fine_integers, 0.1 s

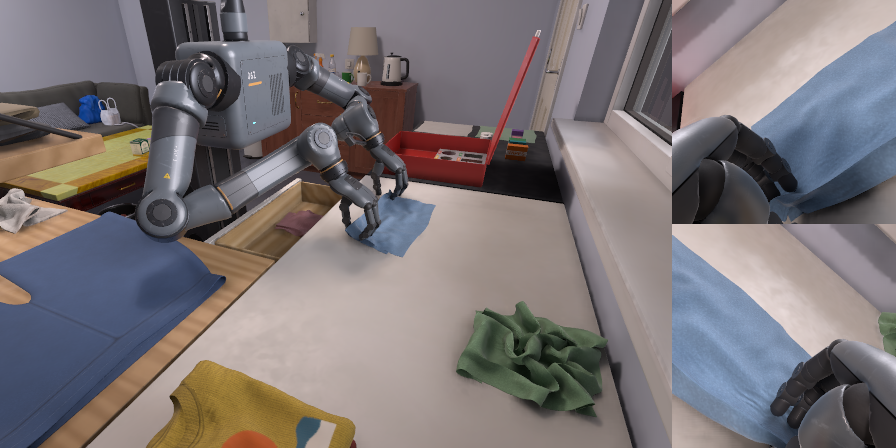R 437 -145 784, -6 0 -100, 100 -3 -6, 27, tips 17 25 124, 25 68 125, 6 69 124, -15 69 121. L 446 88 783, -7 -1 -100, -100 3 7, 27, tips 17 -25 124, 25 -69 125, 6 -69 124, -15 -68 121. Base. Camera 670 -877 1199, -32 82 -47, 93 37 0
43675,-14540,78374,-22185,-21605,598,2678,1666,2527,12359,2547,6850,12479,560,6861,12443,-1455,6897,12100,44613,8772,78293,21475,-22155,-593,2704,1674,-2517,12373,2549,-6857,12463,560,-6884,12440,-1450,-6843,12094,0,0,0

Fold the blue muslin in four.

43156,-14555,78663,-22114,-21534,711,3018,1666,2327,12359,2547,7050,12479,560,7061,12443,-1455,7097,12100,44196,8728,78582,21387,-22069,-620,3048,1679,-2396,12375,2548,-7057,12463,560,-7084,12440,-1441,-7045,12093,5,0,4
